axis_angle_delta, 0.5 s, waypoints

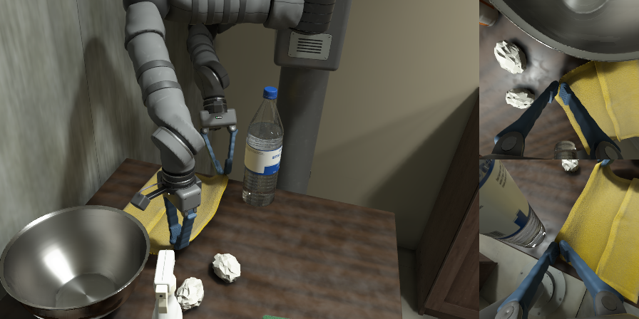R 208 331 795, -23 57 -79, 93 37 0, 3. L 272 608 793, 0 0 -100, 67 -75 0, 2. Camera 135 1292 1464, 3 -84 -55, -99 -8 7

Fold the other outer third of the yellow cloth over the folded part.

right position: 0.2 0.0 0.6; rotation: -0.99 0.08 -0.14 1.8; gripper: 0.5
left position: 0.1 0.0 0.6; rotation: -0.75 0.33 0.58 0.2; gripper: 0.0
